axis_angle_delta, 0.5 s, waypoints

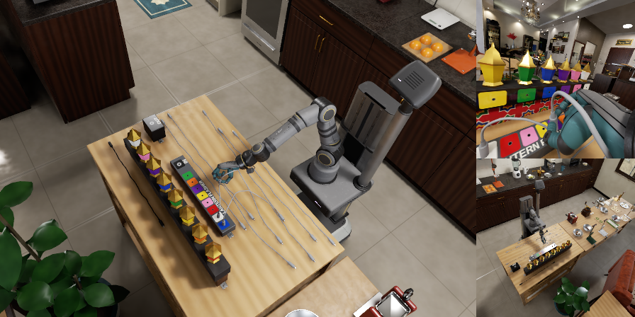R 586 -132 137, 58 22 -79, 57 -80 20, 3, tips 15 27 90, 16 48 92, 6 37 53. Base. Camera 1069 573 1444, -38 -47 -80, -82 57 5

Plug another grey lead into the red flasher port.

position: 4.7 4.6 -4.8; rotation: 0.94 -0.21 0.28 16.7; gripper: 0.1; thumb: 0.1 0.4 -0.1; index: 0.1 -0.4 -0.2; middle: 0.0 0.0 0.0
base: 0.0 0.0 0.0
